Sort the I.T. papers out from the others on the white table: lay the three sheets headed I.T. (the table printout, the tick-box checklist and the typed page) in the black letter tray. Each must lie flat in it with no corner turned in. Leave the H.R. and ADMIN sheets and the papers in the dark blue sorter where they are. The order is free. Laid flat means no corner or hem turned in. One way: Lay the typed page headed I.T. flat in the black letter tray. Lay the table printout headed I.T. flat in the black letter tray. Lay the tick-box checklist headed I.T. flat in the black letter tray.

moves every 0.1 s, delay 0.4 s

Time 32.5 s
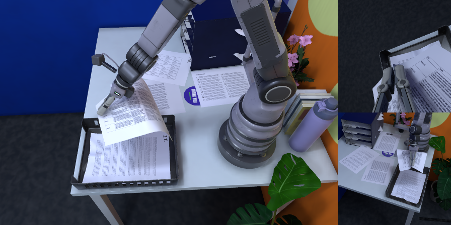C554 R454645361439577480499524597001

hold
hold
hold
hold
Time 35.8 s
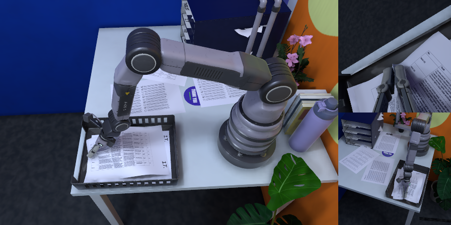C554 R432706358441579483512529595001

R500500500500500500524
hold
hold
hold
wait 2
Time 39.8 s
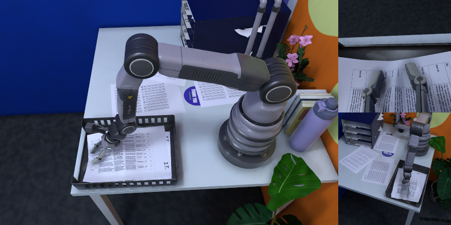C554 R434710358436574479470501595036

R501503500500500499510
hold
R501503500
R500503500500500500500
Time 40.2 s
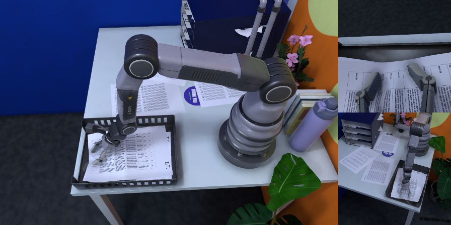C554 R434710358436574479469501595046

R500503500500500500497
hold
R501504500500500500508
hold
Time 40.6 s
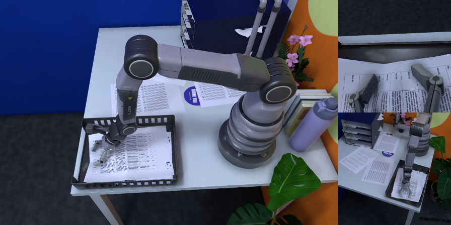C554 R434711358436574479469501595057

hold
R501503500
hold
hold
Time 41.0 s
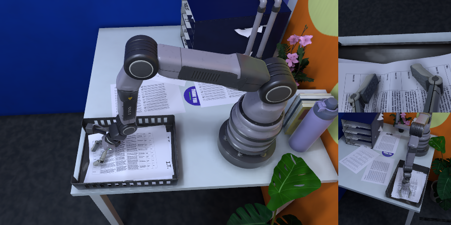C554 R434711358436574479469501595056

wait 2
R500490500500500499510
R500475500
R499459501
R500453504500500500491
R502456515500501500500
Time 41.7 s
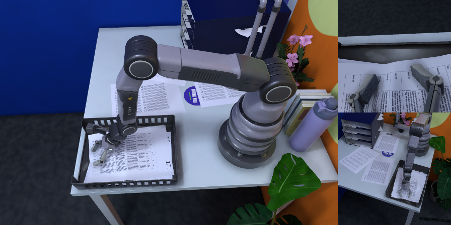C554 R434711358436574479469501595057

R504465528500502500481
R506481541500503500500
R507495548500503500487
R508504551500503500500
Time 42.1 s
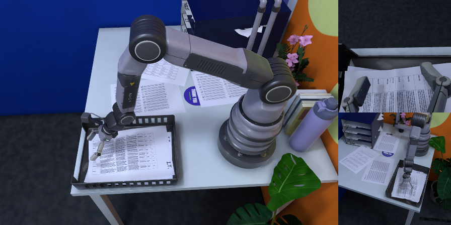C554 R434694359436574479470501595069

R509506552500503501494
R509507552500503501500
R508507551500503500493
R508506551500504500500
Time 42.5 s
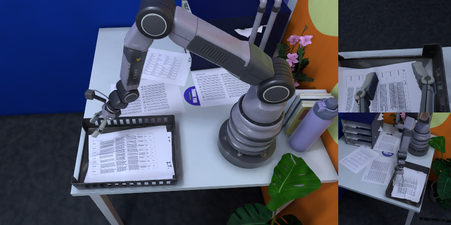C554 R437688376435574481473501596047

R508507551500504500492
R508510551500503501500
R508515547500503501496
R507524538
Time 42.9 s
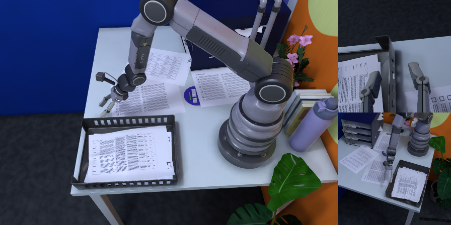C554 R440691397434574484477501597037

R504531526501502500500
R502530514
R501524505
R501514500
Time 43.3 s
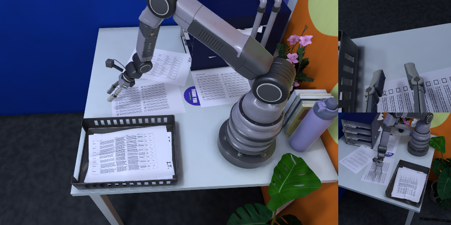C554 R444696418433573487482501598029

hold
hold
hold
R500502499499499500500
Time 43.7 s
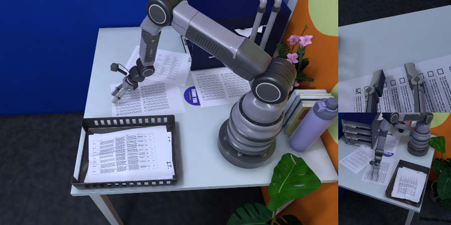C554 R445707423433573488483500599029

R500507498499499501500
R500509499
R500508499
R499505500
R499504500
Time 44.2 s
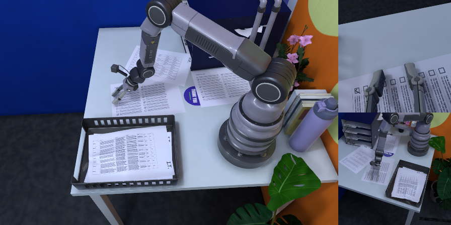C554 R445708423433573488483501599029

R500504500
R501505499
hold
hold
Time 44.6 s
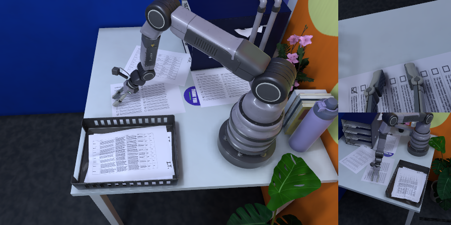C554 R445711422432572487483501598029

hold
R501505499500500499495
hold
hold
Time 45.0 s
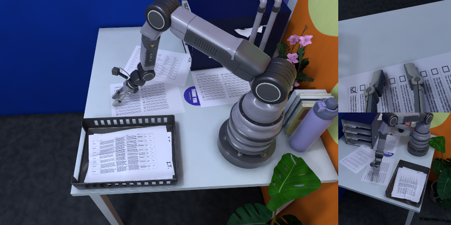C554 R445711422431572488483500598030

hold
R501505499500500499493
hold
hold
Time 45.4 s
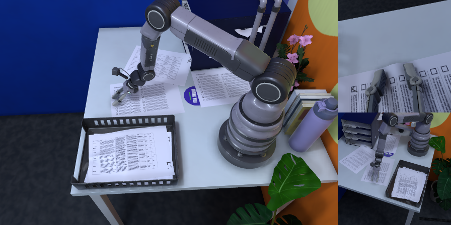C554 R445711422431572488483500598026

hold
R502505498499500498493
hold
hold
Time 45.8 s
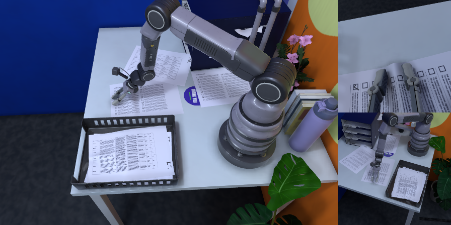C554 R444711423431571488483499598021

hold
R501506499500500499494
R501505499
R502504499500500499495
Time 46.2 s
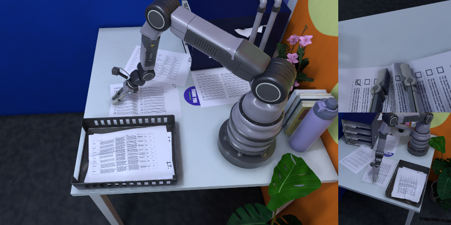C554 R445710422431572488483500598016

R502503499
hold
R501503499
hold
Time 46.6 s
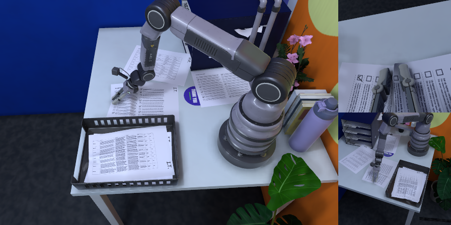C554 R444711422431572488483499598011

hold
hold
hold
hold
